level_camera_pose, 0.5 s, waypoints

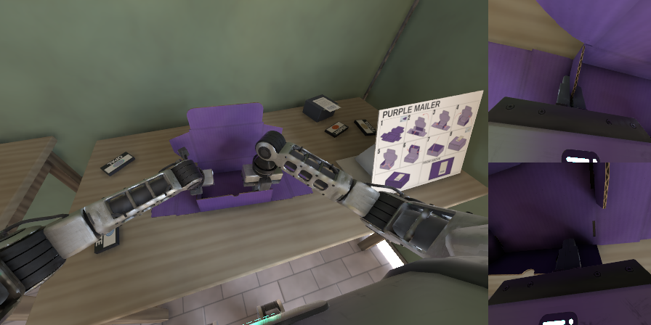R 38 513 319, -13 99 -3, 97 14 20, 0. L -159 531 370, -8 87 49, 98 -1 18, 2. Base. Head -15 49. Camera 1329, 0 75 66, 100 0 0
R509628330487599497597514520000 L460633343492587549598499518002 B500500500 E500500

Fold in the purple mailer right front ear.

R521628342487599497597514520000 L460634342491586549598499519000
